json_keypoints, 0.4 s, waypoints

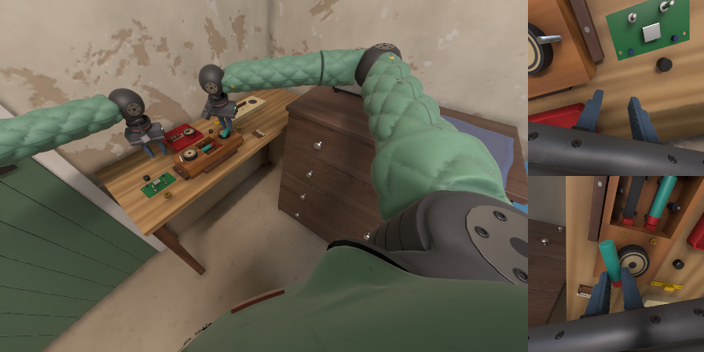R 780 -213 112, 16 -14 -98, 66 75 0, 16. L 792 78 75, 7 -1 -100, 13 99 0, 36. Base. Head -28 49. Camera 133 -39 545, 57 -31 -76, -48 -88 0
{"right": {"points": [760.9, -196.2, 229.3, 767.8, -226.6, 112.0, 791.8, -199.1, 112.0]}, "left": {"points": [783.7, 78.8, 195.1, 796.0, 105.8, 75.4, 788.8, 49.9, 75.3]}, "base": [0.0, 0.0, 0.000], "head": [-0.497, 0.848]}

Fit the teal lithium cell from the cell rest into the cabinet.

{"right": {"points": [751.1, -122.9, 217.6, 752.4, -149.9, 100.2, 770.5, -141.4, 100.2]}, "left": {"points": [719.8, 113.0, 186.2, 712.0, 140.0, 66.2, 729.0, 86.3, 66.2]}}
